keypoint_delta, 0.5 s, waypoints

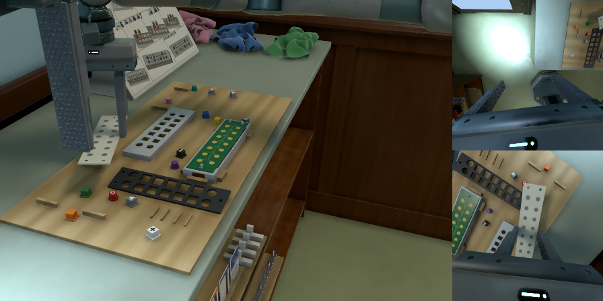R -219 387 746, 0 100 -7, -100 0 -6, 51. L -134 176 259, 0 100 0, 19 0 98, 128. Base. Camera 459, 1 50 87, 100 -1 0

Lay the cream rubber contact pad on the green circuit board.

R560499508470501564551501457 L500500500 B500500500
